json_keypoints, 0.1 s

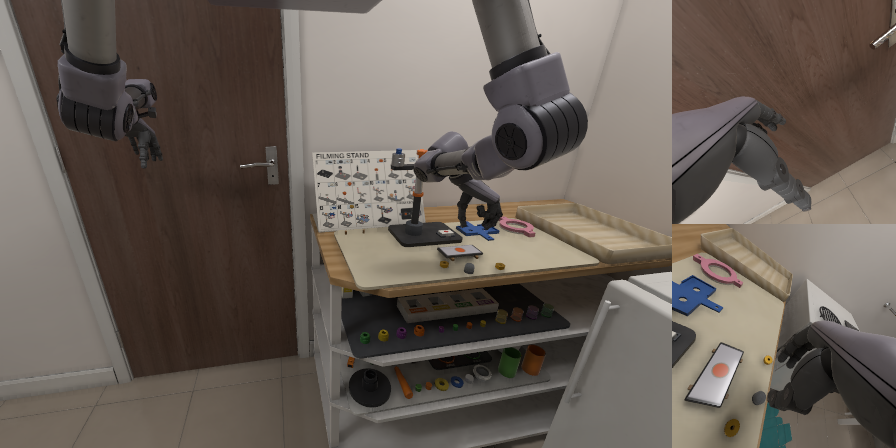R 220 -482 150, 0 0 -100, -22 -98 0, 43, tips 15 18 124, 23 76 125, 5 76 125, -11 40 66, -27 38 59. L 592 424 272, 0 0 -100, -100 0 0, 96, tips 15 12 123, 26 -105 124, 5 -106 125, -16 -106 122, -40 -102 103. Base. Camera -480 37 471, 91 -17 -38, -19 -98 1
{"right": {"points": [220.1, -482.3, 269.8, 227.1, -451.3, 149.9, 213.2, -512.5, 149.7], "thumb": [15.1, 18.0, 124.1], "index": [23.1, 76.0, 125.3], "middle": [5.0, 75.6, 124.9], "ring": [-11.3, 40.1, 66.0], "little": [-27.1, 37.9, 59.1]}, "left": {"points": [592.3, 424.5, 392.2, 534.3, 424.5, 272.1, 650.3, 424.5, 272.2], "thumb": [15.0, 12.0, 123.1], "index": [25.9, -105.4, 124.4], "middle": [5.0, -106.2, 125.3], "ring": [-16.1, -106.4, 121.7], "little": [-39.7, -102.0, 103.2]}, "base": [0.0, 0.0, 0.000]}

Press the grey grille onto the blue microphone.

{"right": {"points": [202.7, -478.8, 215.8, 210.6, -447.8, 95.9, 194.8, -509.1, 95.7], "thumb": [15.0, 18.1, 124.1], "index": [23.0, 76.2, 125.2], "ring": [-11.4, 40.5, 65.3], "little": [-27.5, 38.0, 58.5]}, "left": {"points": [592.3, 424.6, 392.1, 534.4, 424.5, 272.1, 650.4, 424.5, 272.2]}, "base": [-0.1, 0.0, 0.000]}
